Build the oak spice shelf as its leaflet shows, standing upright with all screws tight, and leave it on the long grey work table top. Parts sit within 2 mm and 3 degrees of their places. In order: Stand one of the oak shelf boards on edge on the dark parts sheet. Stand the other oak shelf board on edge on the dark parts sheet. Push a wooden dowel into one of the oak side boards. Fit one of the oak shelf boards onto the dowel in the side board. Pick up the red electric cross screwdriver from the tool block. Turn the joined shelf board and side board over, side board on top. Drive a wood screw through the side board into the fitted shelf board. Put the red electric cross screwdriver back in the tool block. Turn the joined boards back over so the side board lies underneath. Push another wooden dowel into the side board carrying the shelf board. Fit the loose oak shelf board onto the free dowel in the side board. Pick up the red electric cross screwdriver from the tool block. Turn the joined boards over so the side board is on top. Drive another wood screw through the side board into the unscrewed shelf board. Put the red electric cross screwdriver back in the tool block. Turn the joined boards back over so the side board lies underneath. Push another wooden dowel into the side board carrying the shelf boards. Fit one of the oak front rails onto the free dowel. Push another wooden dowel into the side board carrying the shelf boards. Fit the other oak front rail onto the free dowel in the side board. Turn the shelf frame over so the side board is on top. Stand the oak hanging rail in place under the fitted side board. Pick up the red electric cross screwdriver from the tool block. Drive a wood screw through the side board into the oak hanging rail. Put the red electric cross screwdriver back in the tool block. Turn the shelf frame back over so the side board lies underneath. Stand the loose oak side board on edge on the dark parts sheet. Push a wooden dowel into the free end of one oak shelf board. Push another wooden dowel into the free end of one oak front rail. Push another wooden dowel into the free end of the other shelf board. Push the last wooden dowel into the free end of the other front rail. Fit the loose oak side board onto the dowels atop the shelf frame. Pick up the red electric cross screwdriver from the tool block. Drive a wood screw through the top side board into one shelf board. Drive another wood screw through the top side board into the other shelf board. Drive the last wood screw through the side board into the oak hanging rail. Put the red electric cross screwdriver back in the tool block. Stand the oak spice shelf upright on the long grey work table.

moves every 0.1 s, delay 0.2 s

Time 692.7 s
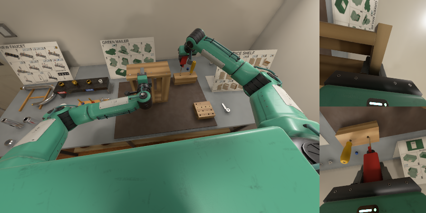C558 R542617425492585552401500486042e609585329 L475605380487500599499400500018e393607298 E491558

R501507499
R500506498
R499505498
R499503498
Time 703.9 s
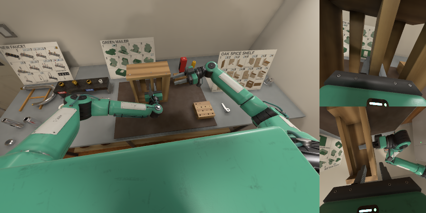C558 R521618373404526486514500401040e624610301 L487637383486500599599499514018e410601311 E491558

R470506495
R476504495
R485503496
R492501498
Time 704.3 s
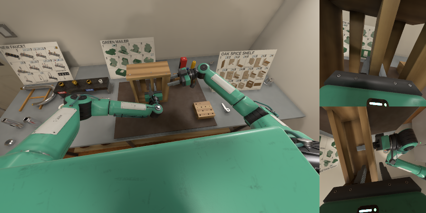C558 R510621371404526485515500401040e618614304 L487637383486500599599499514018e411601311 E491558

R495500498
hold
hold
R499499499500500500460
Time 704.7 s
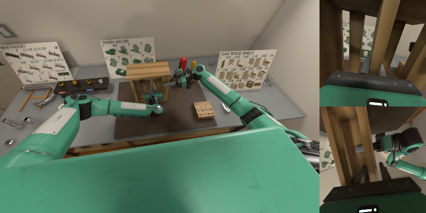C558 R506622371404526486515501401040e615615305 L487637383486500599599499514018e411601311 E491558

hold
hold
hold
hold
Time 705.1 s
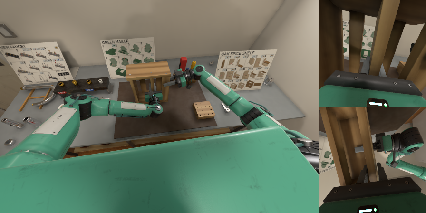C558 R506622371404525485515500401019e615615305 L487637383486500599599499514018e411601311 E491558

hold
R499499500500503499500
hold
R499499501500505499500
R499499501500506499500
R499499501500507500500 L499499498
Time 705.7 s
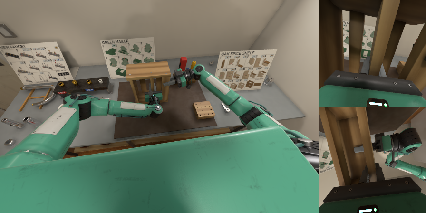C558 R506622370405525484517500401017e615615305 L487637383487500599599499513018e410601311 E491558

R499499501500507500500 L499499498500498500500
hold
hold
hold
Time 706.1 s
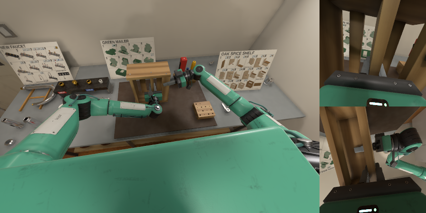C558 R506622370404526485515500401018e616615305 L487637383488500599599499512018e410600311 E491558

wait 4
R499499501500505500500
R499499501500503500500
R499499501500501500500
R500499501501500500500
R499499500501499500500
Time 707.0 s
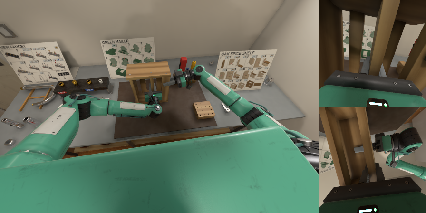C558 R506622370404526485515500401018e615615305 L487637383488500599599499512018e410600311 E491558

R499499500500499500500 L499499498
R499499499
hold
hold
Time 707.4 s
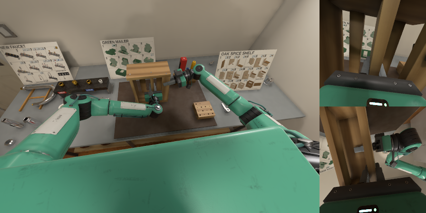C558 R506622370405525483517500402017e614615305 L487637383487500599599499513018e410601311 E491558

R499499499500501499500
R499499499500503499500e502497501
R498499499500505499500e505497498
R498499500500507499500
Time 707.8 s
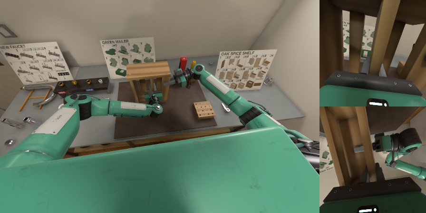C558 R506622370405525483518500402017e614615305 L487637383487500599599499513018e410601311 E491558

R499499500500507500500
R499499501500508500500
hold
hold
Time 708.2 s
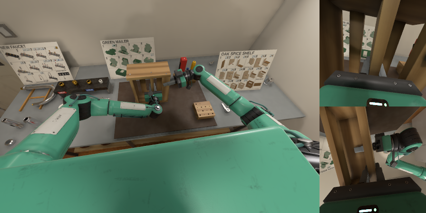C558 R506622370404526485515500401018e616615305 L487638383488500599599499512018e410601311 E491558

hold
hold
hold
hold
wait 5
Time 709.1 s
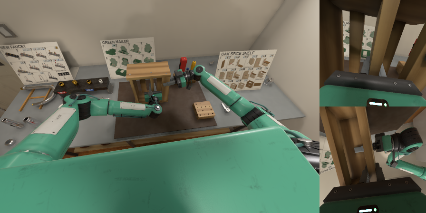C558 R506622370404526486514500401018e616615304 L487638383488500599599499512018e410600311 E491558

hold
hold
hold
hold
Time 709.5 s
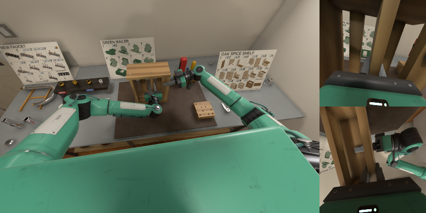C558 R506622370404526486514500401018e616615304 L487638383488500599599499512018e410600311 E491558

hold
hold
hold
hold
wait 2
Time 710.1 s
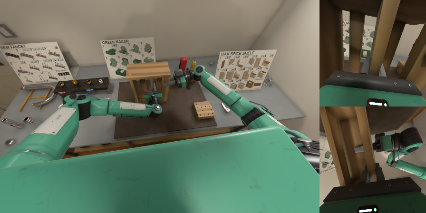C558 R506622370404526487514500401018e616615304 L487638383488500599599499512018e410600311 E491558

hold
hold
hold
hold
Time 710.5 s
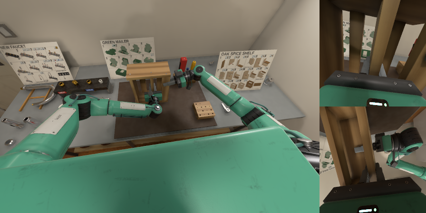C558 R506622370404526487514500401018e616615304 L487638383488500599599499512018e410600311 E491558

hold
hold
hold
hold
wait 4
